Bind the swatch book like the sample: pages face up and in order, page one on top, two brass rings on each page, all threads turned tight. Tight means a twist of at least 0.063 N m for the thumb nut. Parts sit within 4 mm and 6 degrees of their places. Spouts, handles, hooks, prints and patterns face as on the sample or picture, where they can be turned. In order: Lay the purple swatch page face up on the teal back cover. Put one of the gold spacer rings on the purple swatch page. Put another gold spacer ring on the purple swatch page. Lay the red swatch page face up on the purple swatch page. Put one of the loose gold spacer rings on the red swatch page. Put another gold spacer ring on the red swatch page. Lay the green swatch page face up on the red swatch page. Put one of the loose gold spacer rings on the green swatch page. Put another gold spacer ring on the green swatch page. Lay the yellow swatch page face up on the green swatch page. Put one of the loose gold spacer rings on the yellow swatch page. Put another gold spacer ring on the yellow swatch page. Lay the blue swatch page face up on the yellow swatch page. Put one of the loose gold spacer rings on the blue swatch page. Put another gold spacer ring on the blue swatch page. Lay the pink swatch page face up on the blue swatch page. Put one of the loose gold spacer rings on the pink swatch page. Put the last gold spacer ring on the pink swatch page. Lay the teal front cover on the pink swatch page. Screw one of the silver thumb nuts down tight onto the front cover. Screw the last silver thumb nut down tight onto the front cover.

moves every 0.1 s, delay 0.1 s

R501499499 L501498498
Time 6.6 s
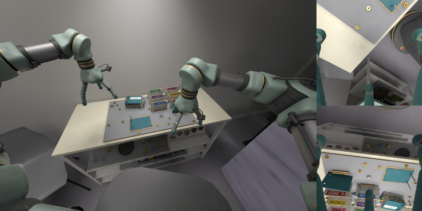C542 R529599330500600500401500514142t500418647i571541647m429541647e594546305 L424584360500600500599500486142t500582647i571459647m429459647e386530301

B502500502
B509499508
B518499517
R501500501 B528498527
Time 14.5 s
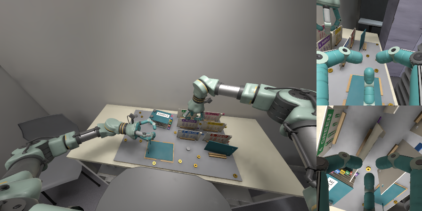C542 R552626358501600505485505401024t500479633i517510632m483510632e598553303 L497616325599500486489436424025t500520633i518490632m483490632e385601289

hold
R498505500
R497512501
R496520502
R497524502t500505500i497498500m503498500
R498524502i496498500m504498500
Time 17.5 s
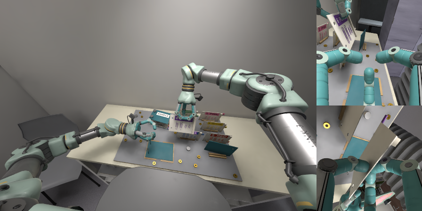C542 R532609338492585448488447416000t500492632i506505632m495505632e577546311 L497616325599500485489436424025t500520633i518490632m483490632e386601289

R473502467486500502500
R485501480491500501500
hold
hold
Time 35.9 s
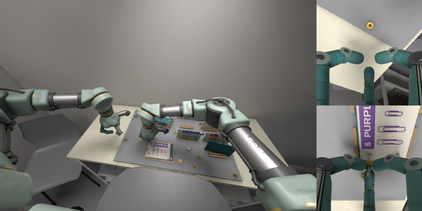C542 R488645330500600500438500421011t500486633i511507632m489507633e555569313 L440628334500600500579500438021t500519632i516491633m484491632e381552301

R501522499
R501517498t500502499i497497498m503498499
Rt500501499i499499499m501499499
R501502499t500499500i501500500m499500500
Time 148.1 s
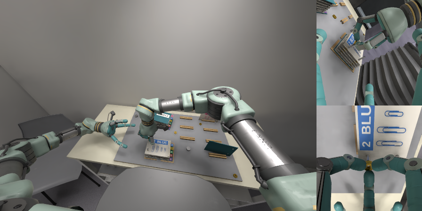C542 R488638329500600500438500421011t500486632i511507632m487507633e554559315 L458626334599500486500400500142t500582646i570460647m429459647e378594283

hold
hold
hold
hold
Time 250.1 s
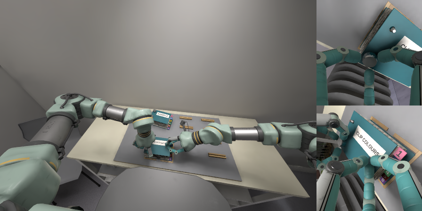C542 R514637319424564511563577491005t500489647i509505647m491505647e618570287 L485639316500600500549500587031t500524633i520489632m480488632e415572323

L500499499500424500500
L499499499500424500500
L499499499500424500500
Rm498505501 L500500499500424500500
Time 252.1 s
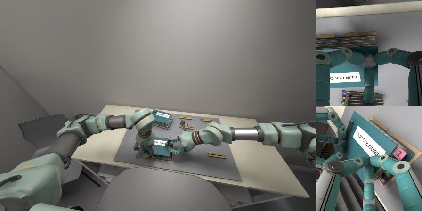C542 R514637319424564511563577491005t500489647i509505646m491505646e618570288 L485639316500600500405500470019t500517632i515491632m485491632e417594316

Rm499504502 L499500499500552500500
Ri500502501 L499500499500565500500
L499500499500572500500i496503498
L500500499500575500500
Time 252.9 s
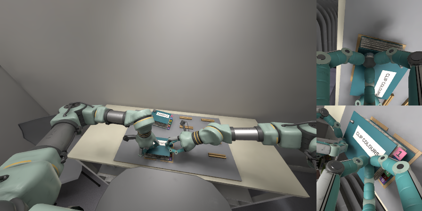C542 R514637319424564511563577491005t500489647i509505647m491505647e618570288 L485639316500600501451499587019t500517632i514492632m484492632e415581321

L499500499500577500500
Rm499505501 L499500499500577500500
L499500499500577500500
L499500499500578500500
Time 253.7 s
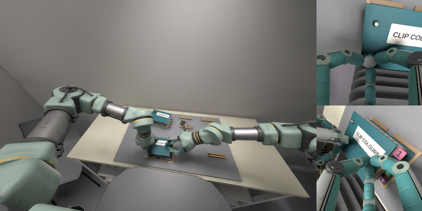C542 R514637319424564511563577491005t500489647i509505647m491505647e618570288 L485639316501600500591499541019t500517632i514490632m483493632e417564325

L500500499500549500500
L499500499500537500500i497506498m506500498
Ri500503501 L499500499500531500500t500496498i497507497m507500498
L499500499500529500500i496508497m508500497
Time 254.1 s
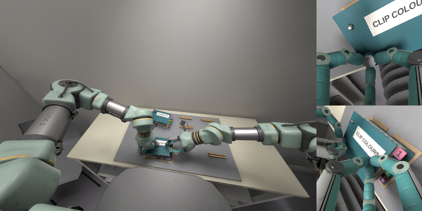C542 R514637319424564511563577491005t500489647i509505647m491505647e618570288 L485639316501600500600499493018t500517632i514490632m484493631e419558326

L499500500500524500500t500495497i496508496m509499496
L499499499500499500500t500494496i495509495m510498495
L500499499
hold
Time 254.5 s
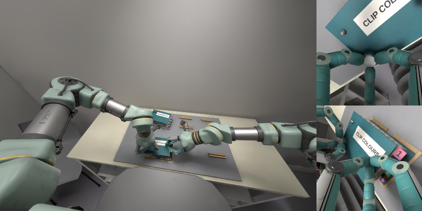C542 R514637319424564511563577491005t500489647i509505647m491505647e618570288 L485639316501600500596499473018t500518632i514490632m485492632e419556326

hold
Rm500505501 Li494509495m507502496
hold
Ri500503500 L500499500500503500500t500495497i496508496m505502497
L500499500500506500500t500496498i497507497m504501498
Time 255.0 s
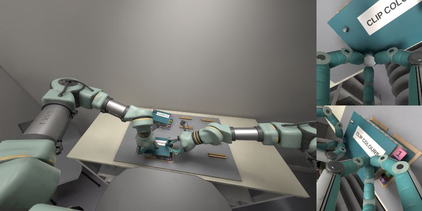C542 R514637319424564511563577491005t500489647i509505647m491505647e618570288 L485639316501600500598499479018t500518632i515491632m487491631e419557326

L500499500500509500500t500495497i496508496
L500499499500510500500t500494497i495508496m506502497
L500500499500509500500t500494496i494508495m507502496
Ri500502501
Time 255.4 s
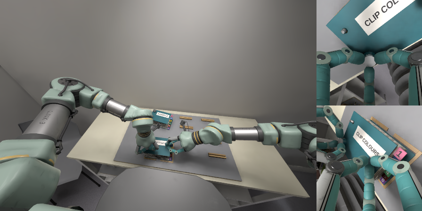C542 R514637319424564511563577491005t500489647i509505646m491505647e618570288 L485639316501600500596499473018t500518633i515492632m486492632e419556326

Lm508502496
Li494508495
hold
Rm500504501
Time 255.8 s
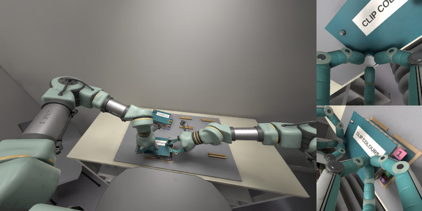C542 R514637319424564511563577491005t500489647i509505647m491505647e618570288 L485639316500600499594499467018t500518632i515492632m485492632e420556326

Lt500495497i494506496
L500499499t500498498i498503498m503501498
Ri500502500 Lt500501500i501500500m499500500
Lt500502500i502499500m498499500
Lt500503500i503498500m497498500
Lt500505500i504498500m496498500
L499498499i504497500m496497500
L499495499
L499491499m498498501
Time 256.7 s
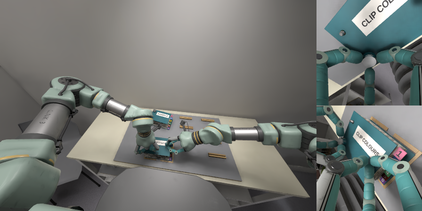C542 R514637319424564511563577491004t500489647i509505646m491505647e618570287 L485639316500600499594499467027t500522632i518490632m481490632e420556326

L496488507500494500500
Ri500502501 L492486520500487500500
L485491537500476500500
L480499551500468500500
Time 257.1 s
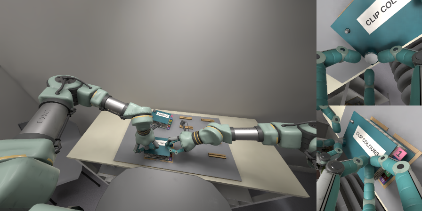C542 R514637319424564511563577491004t500489647i509505646m491505647e618570288 L484636318500600499596499472031t500523632i520488632m480488632e418554325

L475506561500462500500
L474510565500459500500
L473511567501458500500
Rm499505501 L473511567501458501500
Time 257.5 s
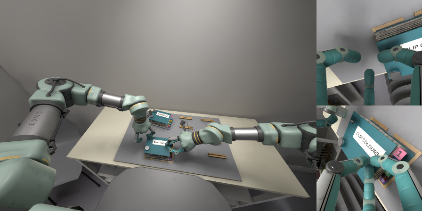C542 R514637319424564511563577491004t500489647i509505647m491505647e618570288 L477637335501600499600499508031t500523632i520488632m480488633e412555323

L473511567501458501500
L473511567501458501500
L473512567501457500500
L473511567501457500500
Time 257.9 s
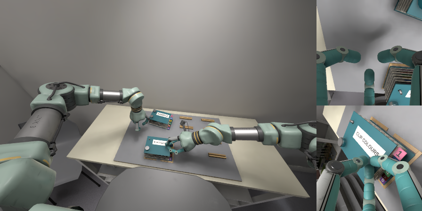C542 R514637319424564511563577491004t500489647i509505647m491505646e618570287 L469641356500600499586500551031t500523632i520488632m480488633e411560323

L473511566501458500500
Ri501502500 L474510564501459500500
L478509555501465501500
L483507542501473501500
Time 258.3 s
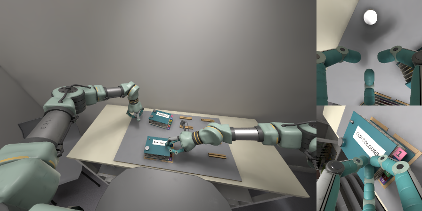C542 R514637319424564511563577491004t500489647i508505647m491505646e618570287 L462644375500600499559500581031t500523632i520488632m480488633e418565325

L489504526501483500500
hold
Ri501503501
hold
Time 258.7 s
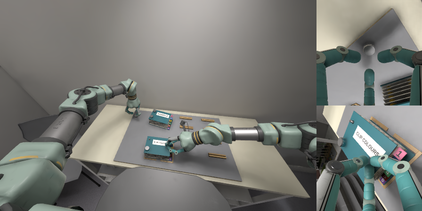C542 R514637319424564511563577491004t500489647i509505646m491505646e618570287 L456647388500600500532500595031t500523632i520488632m480488633e426568327

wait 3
Ri501502502
Rm499504502 L501498499
hold
hold
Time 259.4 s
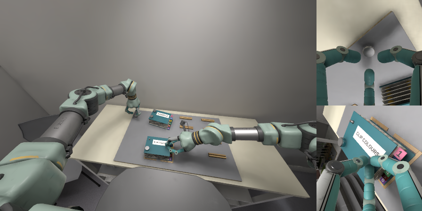C542 R514637319424564511563577491004t500489647i509505647m491505646e618570287 L456647389500600500531500595031t500523632i520488632m480488633e427568327

hold
L500498498
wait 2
L499503498
Ri501503500 L499508498500500501500
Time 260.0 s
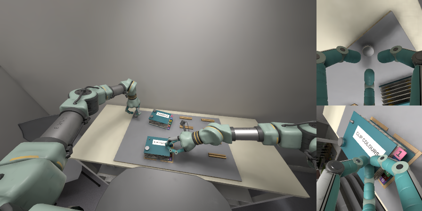C542 R514637319424564511563577491004t500489647i509505647m491505647e618570287 L456647389500600500532500595031t500523632i520488632m480488633e427568327

L499515498
L500519498
L500518498
Rm498505501 L500515498t500495500i497502500m504502500
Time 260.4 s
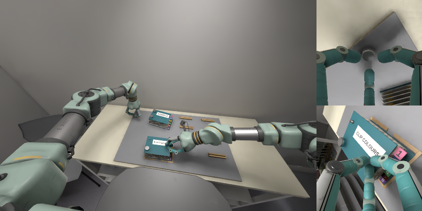C542 R514637319424564511563577491004t500489647i509505646m492505647e618570287 L456652389499600500532500595031t500523632i520488632m480488633e428571327

L500509498i496502500
Lt500495500m504502500
L500502498t500497500i496502500m504502500
Lt500497500i496502500m504502500
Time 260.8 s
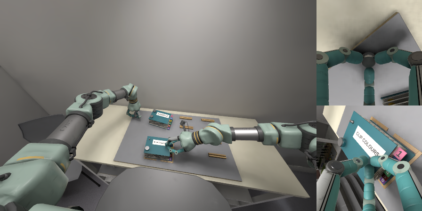C542 R514637319424564511563577491005t500489647i509505646m491505646e618570287 L456655388499600500532500595022t500518632i517490632m483490633e430574326

Lt500500501i499501500m504503500
Lt500500499i499501499m502501498
Ri501502502 Lt500498498i496503497m504502496
L500499498500499500500m504502497
L501493496500494500500i496502498
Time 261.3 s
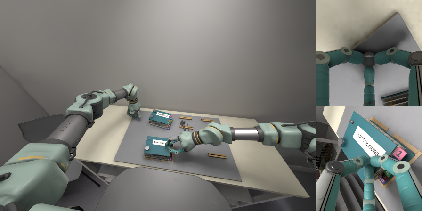C542 R514637319424564511563577491005t500489647i509505646m491505646e618570287 L456655389499600500532500595020t500518632i516491632m485492633e430574327

L503486492500488500500
L508477480500476500500
Ri502503501 L515471468500465500500i496502498
L522469455500457500500
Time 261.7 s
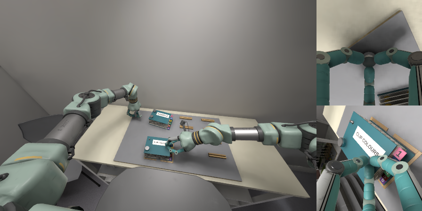C542 R514637319424564511563577491004t500489647i508505647m491505646e618570287 L457653387499600500521500598019t500517632i516491632m486492632e427572326

L527470446500452500500t500497499i495502498
L530473441500451500500
Ri502503501 L531475438500450500500
L532477438500451500500
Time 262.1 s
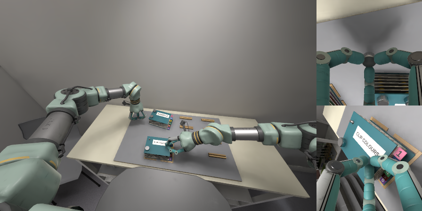C542 R514637319424564511563577491004t500489647i509505647m491505646e618570287 L465644372499600500474500597018t500517632i515491632m485492632e417566324

Rm499504502 L532477437499451500500
L532478437499451499500i496503497
L532478437499451499500
L531479439500452500500
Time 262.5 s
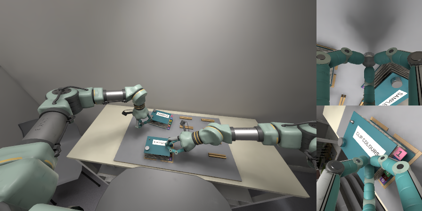C542 R514637319424564511563577491004t500489647i509505647m491505646e618570287 L474638356499600500434500575018t500517632i515491632m485492632e413565323

Rm498505502 L529479442500454500500
L524483452499462500500
L518487465499472500500t500497498i495503496m504503498
L510492479499483500500
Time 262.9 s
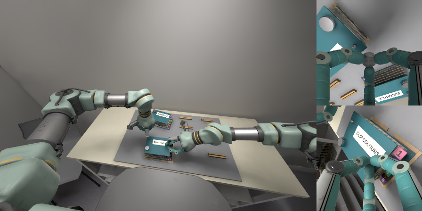C542 R514637319424564511563577491004t500489647i509505647m492505647e618570287 L484631337500600500406500534018t500517632i515491632m485492632e415567324

hold
Rm497505502
hold
hold
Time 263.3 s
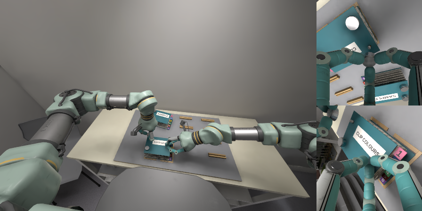C542 R514637319424564511563577491004t500489647i509505647m492505647e618570287 L487629330500600499401500514018t500517632i515491632m485493632e417568324

hold
L500500499t500494496i493505495m507503496
Rm497505501 L500502499i492505495m508503496
Ri501503500 L500505499t500493496
L499506499m508504496
L499507499i491506494
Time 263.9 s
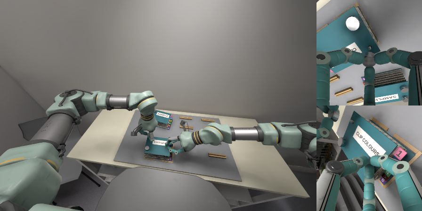C542 R514637319424564511563577491005t500489647i509505646m491505646e618570287 L487630330500600499401500514018t500517632i515491632m486492632e417569324

Ri501503501 L500507500
L500507500
Rm497504502 L500507500
Ri501503502 L500507499
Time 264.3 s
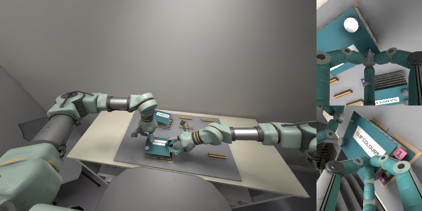C542 R514637319424564511563577491005t500489647i509505646m491505646e618570287 L487632330500600499401500514018t500517632i515492632m486492632e417570324

Rm497504503 L500507499
L500507499
L499506499
L499506499
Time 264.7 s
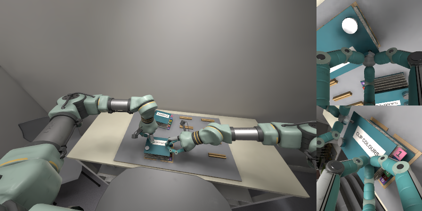C542 R514637319424564511563577491004t500489647i509505647m491505647e618570287 L487635330500600499401500514018t500517632i515492632m486492632e418572324

L499506499
L500507499
Ri502503501 L500507499
L500506499
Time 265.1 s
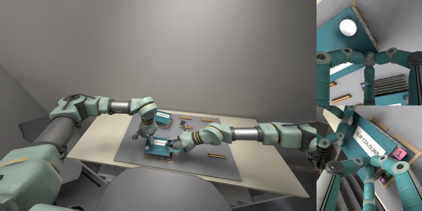C542 R514637319424564511563577491004t500489647i509505647m491505647e618570287 L487637330500600499401500514018t500517632i515492632m486492632e417574323

L500504499
L500499499
hold
Rm497505501
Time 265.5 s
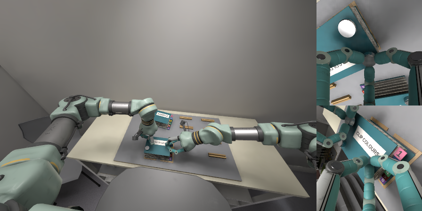C542 R514637319424564511563577491004t500489647i509505647m491505647e618570288 L487638330500600499401500514018t500517633i515492632m486492632e418574323

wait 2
Lt500493495m506504496
hold
L499498499
Rm497504502 L499497498
L499498498
Ri502502502
L499501498
L499503498
L499504498
Rm498505502 L500499499
